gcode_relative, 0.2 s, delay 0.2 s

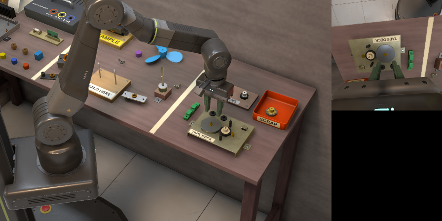R 572 -11 86, 0 0 -100, -75 66 0, 32. Base. Camera 250 -1252 1341, 9 71 -70, 99 -15 -2

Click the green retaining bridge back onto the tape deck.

G91 G1 X-19.3 Y30.0 Z-16.4
